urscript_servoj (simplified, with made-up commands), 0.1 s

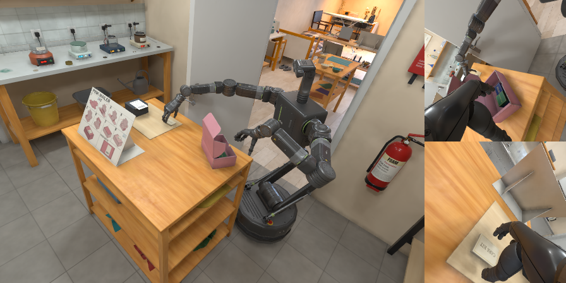R joints 96 34 -97 33 110 -47 -44, 733 -393 892, 14 -20 -97, 85 53 2, 74, tips 15 2 125, 24 92 125, 6 92 125, -10 40 66, -21 39 60. L joints 91 55 -64 114 105 -72 -35, 441 141 1022, 26 -2 -97, -1 100 -2, 96, tips 15 12 123, 21 -105 124, 4 -106 125, -12 -107 122, -28 -103 103. Torso joints 231. Base. Camera 1031 1009 1807, -33 -73 -60, -94 33 11
right: servoj([1.6681, 0.6021, -1.6998, 0.5729, 1.9263, -0.8281, -0.7706])
right: rq_move(57)
right: set_thumb([0.015, 0.002, 0.125])
right: set_index([0.024, 0.092, 0.125])
right: set_middle([0.006, 0.092, 0.125])
right: set_ring([-0.010, 0.040, 0.066])
right: set_little([-0.021, 0.039, 0.060])
left: servoj([1.5878, 0.9551, -1.1092, 1.9826, 1.8259, -1.2554, -0.6060])
left: rq_move(0)
left: set_thumb([0.015, 0.012, 0.123])
left: set_index([0.021, -0.105, 0.124])
left: set_middle([0.004, -0.106, 0.125])
left: set_ring([-0.012, -0.107, 0.122])
left: set_little([-0.028, -0.103, 0.103])
set_torso([0.231])
set_base([0.000, 0.000, 0.0000])

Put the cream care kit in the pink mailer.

right: servoj([1.6290, 0.5848, -1.6819, 0.5388, 1.9299, -0.8118, -0.7939])
right: rq_move(56)
left: rq_move(1)
left: set_thumb([0.015, 0.013, 0.123])
left: set_index([0.021, -0.106, 0.124])
left: set_little([-0.028, -0.104, 0.103])
set_base([0.000, 0.000, -0.0002])
